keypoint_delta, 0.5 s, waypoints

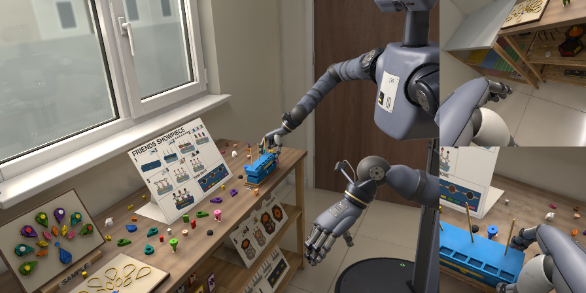R 161 630 1449, -22 91 -36, -84 1 55, 53, tips 15 14 124, 24 81 125, 6 81 125, -11 43 56, -22 41 51. L 214 579 716, 0 100 0, 96 0 30, 96, tips 15 12 123, 21 -106 124, 4 -106 125, -13 -107 122, -28 -104 102. Base. Camera 1443, -4 36 93, 99 10 0

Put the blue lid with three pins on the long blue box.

R501520501484499507509498491t502529494i499485498m500485497r500500500l500500500 L500500500 B500500500
